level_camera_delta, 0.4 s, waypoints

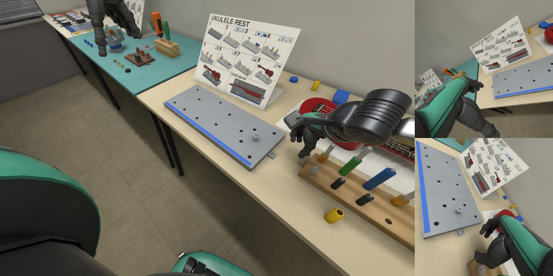R 231 371 286, 1 100 -1, 11 1 99, 38, tips 15 20 124, 24 73 125, 6 73 126, -10 42 63, -22 39 58. L -219 140 447, 1 100 0, -41 0 -91, 96, tips 15 12 123, 21 -106 124, 4 -106 125, -13 -107 122, -28 -104 102. Base. Head 25 42. Camera 465, -4 75 66, 100 5 0

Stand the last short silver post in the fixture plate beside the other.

R544517457499499501499t500501500i500500500m500500500r500499502l501500502 L500500500500500500500 B500500500
